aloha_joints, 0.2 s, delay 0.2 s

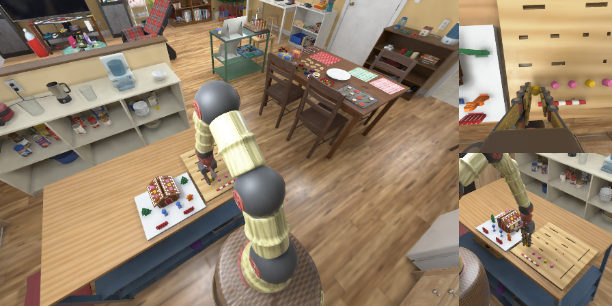R joints 8 30 23 106 -4 20 0, 533 -73 935, 0 -2 -100, -7 -100 2, 19. Torso joints 364. Base. Camera 42 145 1850, 50 -36 -78, -58 -81 0
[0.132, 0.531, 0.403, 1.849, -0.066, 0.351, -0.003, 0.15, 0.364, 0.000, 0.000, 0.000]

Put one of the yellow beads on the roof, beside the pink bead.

[-0.071, 0.445, 0.369, 1.830, -0.334, 0.548, 0.427, 0.00, 0.364, 0.000, 0.000, 0.000]
